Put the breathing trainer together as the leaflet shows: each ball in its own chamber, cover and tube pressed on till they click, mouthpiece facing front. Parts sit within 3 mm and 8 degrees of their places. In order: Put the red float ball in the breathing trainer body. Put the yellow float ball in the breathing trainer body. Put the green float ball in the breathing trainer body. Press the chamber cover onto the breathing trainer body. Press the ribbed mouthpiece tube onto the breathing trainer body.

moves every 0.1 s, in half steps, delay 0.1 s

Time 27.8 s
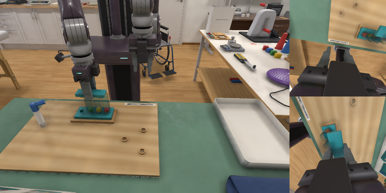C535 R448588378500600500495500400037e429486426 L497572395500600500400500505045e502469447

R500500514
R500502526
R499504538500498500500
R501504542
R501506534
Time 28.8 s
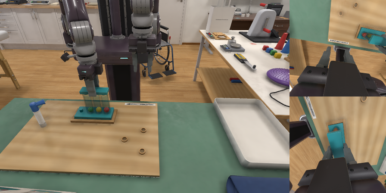C535 R449592387500600500496500400037e430484429 L498572395500600500400500505045e502469447

R501514503
R501516503
R499516502
R498522503
R498524503
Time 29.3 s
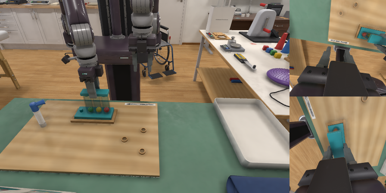C535 R449594387501600500496500400037e430485428 L497572396500600500400500505045e502469447

R498520503
R498514503
R498504503
R498498503
R498492503
R498490503
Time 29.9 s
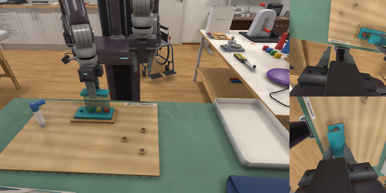C535 R449594387501600500496500400037e430485429 L498572395500600500400500505045e502469447

hold
hold
hold
hold
R499502502
R499506502500500500522
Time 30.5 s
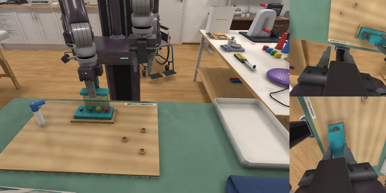C535 R449593387500600500496500400037e430485429 L498572395500600500400500505045e503469447

hold
hold
R499500502
R499498502
R499488502
R499474502500502500503
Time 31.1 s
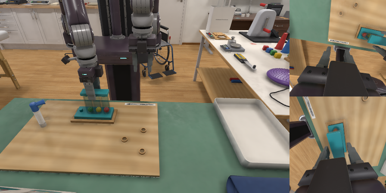C535 R449594387500600500496500400059e430486428 L497572395500600500400500505045e502469447

R490456501500508500500
R476448496500516500507
R452458490500526500500
R432474484500534500505
R421488482501538503500
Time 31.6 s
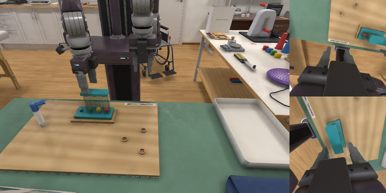C535 R444585386501600500485500401067e426481433 L498572395500600500400500505045e502469447

R419496481501538503505
R419502481499538502500
R418504482500540500505
R420506483500538500500
R421508482499538502500
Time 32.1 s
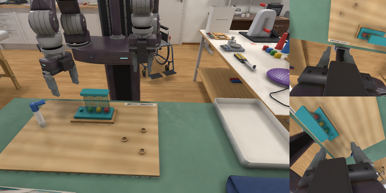C535 R423584380501600500452500412082e416480431 L497572395500600500400500505045e503469447

R421512482501538503500
R421514482501538503500
R427514483499534502500
R438514485499530502500
R453512491499520502500
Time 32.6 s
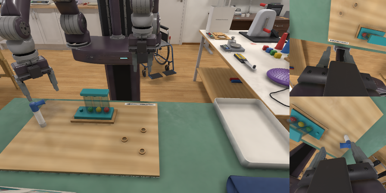C535 R403587375501600500426501433082e407483426 L497572395500600500400500505045e503469447

R470508495
R484502499
R494500501
hold
hold
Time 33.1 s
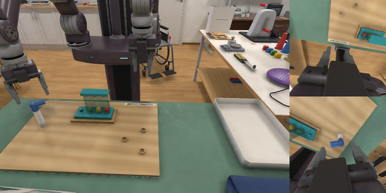C535 R396589374500600500420500439082e403485424 L497572395500600500400500505045e503469447

hold
R501510503
R499526504
R498542506
R498548506
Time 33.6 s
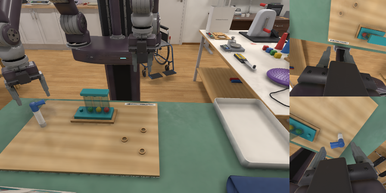C535 R396591374500600500421500439082e403487423 L497572395500600500400500505045e502469447

R499540504
R501526503
R500510500
hold
R501498503
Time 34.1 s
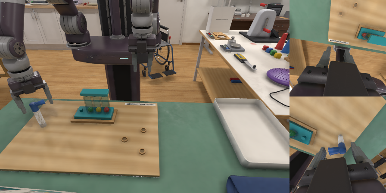C535 R395600374500600500421500439082e402491419 L497572395500600500400500505045e502469447

R501498503500500500460
R501498503500500500460
R502498501500500500460
hold
hold
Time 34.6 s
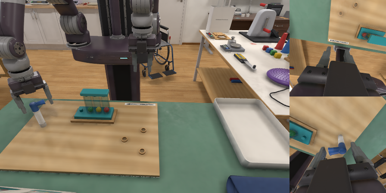C535 R396600374500600500421500439082e402491419 L497572395500600500400500505045e502469447

R499498502500500500460
R499498502500500500460
R501498503500500500490
R501498503500500500490
R501498503500500500490
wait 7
R500486500
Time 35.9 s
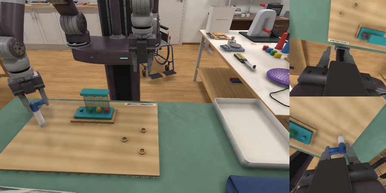C535 R396600374500600500421500439050e402491419 L497572395500600500400500505045e502469447

R500472500
R501460503500498500500
R504456505500492500500
R514460507500482500500
R527466510500470500500
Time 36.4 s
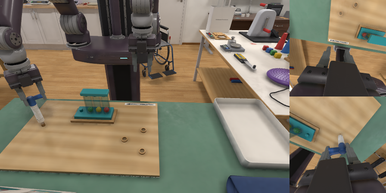C535 R396592374500600500423500436050e403487422 L497572395500600500400500505045e502469447

R538474515500464500500
R546480518500460500500
R551488521500460500500
R551492521501460498500
R551494521501460498500
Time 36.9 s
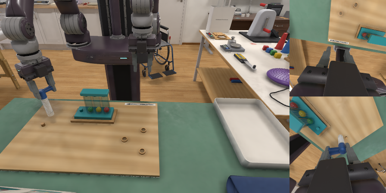C535 R407587378499600499449499414050e408483428 L497572395500600500400500505045e502469447

R551496521501460498500
R551498521500460500500
R550500518500460500500
R547500519501462498500
R543500519499466497500
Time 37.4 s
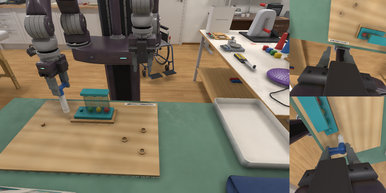C535 R420587383499600500483500401050e415481431 L497572395500600500400500505045e502469447

R533498515499478497500
R526498512
R514500507500498500500
R507500504
hold
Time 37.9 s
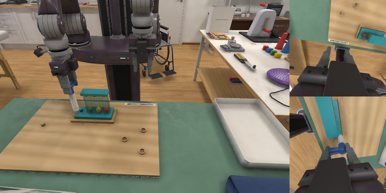C535 R427587386500600500496500400050e418480432 L497572395500600500400500505045e502469447

R501498503
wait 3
R503500509
R505502518
R506504523500502500500
R507504526
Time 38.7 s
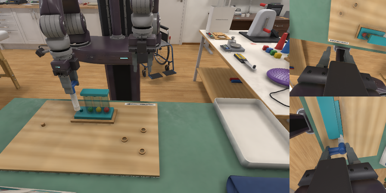C535 R428588387500600500496500400050e419480433 L497572395500600500400500505045e502469447

R505506522
R505508515
R502508508
R501510503
R501514503
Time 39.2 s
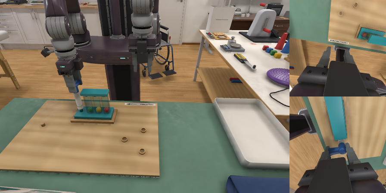C535 R429590391500600500495500400050e419480434 L497572395500600500400500505045e502469447

R501516503
R499518504
R498518503
R501518503
R501518503
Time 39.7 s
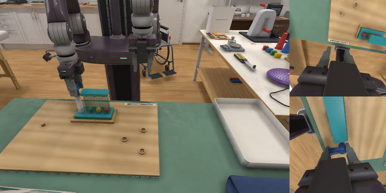C535 R429594391500600500495500400050e420482432 L497572395500600500400500505045e502469447

R501520503500500500500
hold
R499510504
R499504504
R501498503
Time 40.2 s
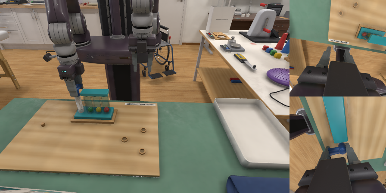C535 R429595391500600499495499400049e420482431 L497572396500600500400500505045e502469447

R501492503
hold
R499492504
hold
hold
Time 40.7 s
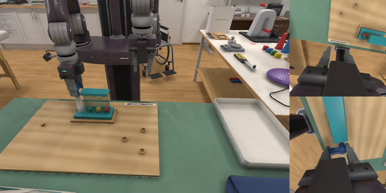C535 R429594391499600499495499400049e420482432 L497572395500600500400500505045e503469447

hold
R501500503
R501504503500500500522
R501504503
hold
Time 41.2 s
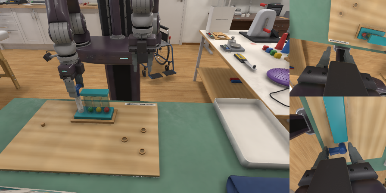C535 R429594391499600499495499400064e420482432 L497572395500600500400500505045e503469447

R499500502
R499498502
R499486502
R498468503500500500508
R496438507
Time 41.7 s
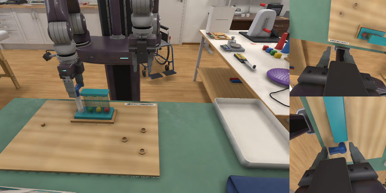C535 R429593391500600499495499400071e420481432 L497572395500600500400500505045e502469447

R487418516500500500515
R470422535
R455440550
R459464547503500499500
R471482533
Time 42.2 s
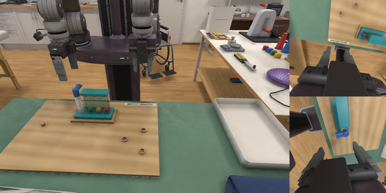C535 R423576399500600498495498400094e415472448 L497572395500600500400500505045e503469447

R485494519
hold
hold
hold
hold
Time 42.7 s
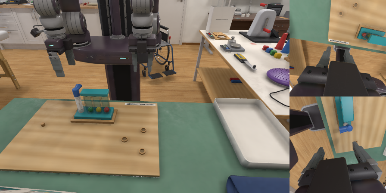C535 R420575402500600499495499400094e413471452 L497572395500600500400500505045e502469447

hold
hold
hold
hold
hold
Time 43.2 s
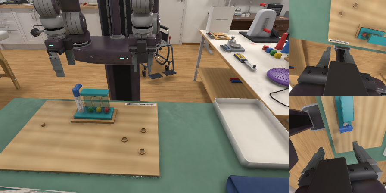C535 R420575402500600499495499400094e413471452 L497572395500600500400500505045e502469447

hold
hold
hold
hold
hold
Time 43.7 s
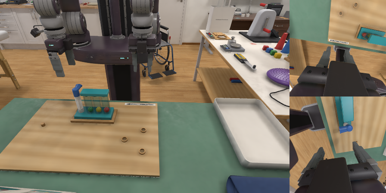C535 R420575402500600499495499400094e413471452 L497572395500600500400500505045e502469447

done
